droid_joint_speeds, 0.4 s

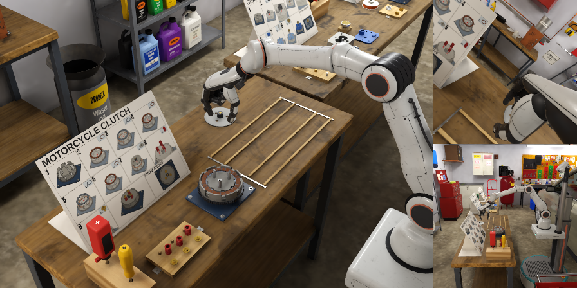R joints 8 30 79 5 43 -38, 789 -49 107, -2 0 -100, 99 14 -2, 34, tips 21 28 177, 22 104 178, 8 62 105, -14 57 94, -30 55 84. Torso joints 474. Base. Camera -9 1026 1108, 46 -61 -65, -80 -61 0

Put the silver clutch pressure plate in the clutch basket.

[0.24, 0.59, -0.84, 0.05, 0.37, -0.43, 0.86, 0.002, 0.016, -0.003, 0.003, -0.019, -0.003, 0.002, -0.001, -0.001, 0.000, 0.000, -0.001, -0.001, -0.002, 0.000, 0.000, 0.000, 0.000, 0.000]
